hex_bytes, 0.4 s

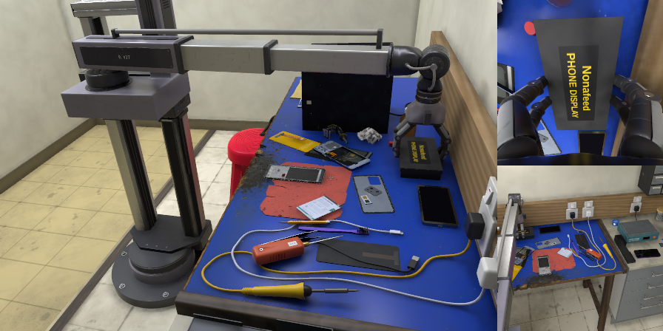R 419 550 955, -2 100 1, 96 2 -27, 93, tips 18 -55 148, 18 55 147, -18 55 147, -18 -55 147. Camera 1343, -4 50 86, 100 8 0

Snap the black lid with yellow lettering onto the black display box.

8037FA844800800800609800800800800800800800800800800800800
